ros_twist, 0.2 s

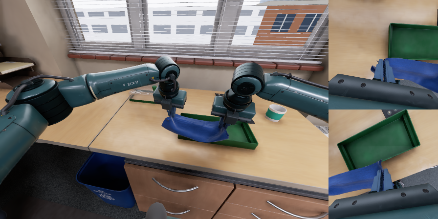R 442 -239 887, 26 -11 -96, -41 -91 -1, 6. L 524 -57 885, 24 -13 -96, -42 -91 2, 4. Base. Head -3 36. Camera 117 -4 1203, 81 -4 -59, -5 -100 0

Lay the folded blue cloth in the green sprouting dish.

right_twist: {linear: {x: 0.000, y: 0.000, z: 0.000}, angular: {x: 0.00, y: 0.00, z: 0.00}}
right_gripper: {position: 0.005}
left_twist: {linear: {x: 0.000, y: 0.000, z: 0.000}, angular: {x: 0.00, y: 0.00, z: 0.00}}
left_gripper: {position: 0.004}
cmd_vel: {linear: {x: -0.040, y: -0.164}, angular: {z: 0.19}}
head: {pan: 0.00, tilt: 0.00}
